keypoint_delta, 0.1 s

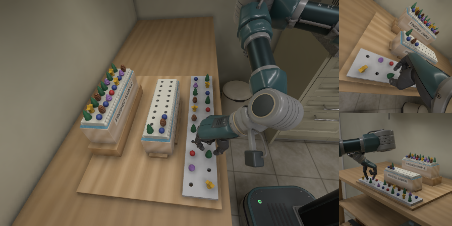R 72 451 244, -1 100 0, -92 -1 40, 14, tips 15 26 124, 15 67 126, 6 44 74, -9 40 66, -21 39 59. Camera 518, -7 75 66, 100 10 0

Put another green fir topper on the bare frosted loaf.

R500514500504500498496500502t500500500i500500500m500500500r500500500l500500500
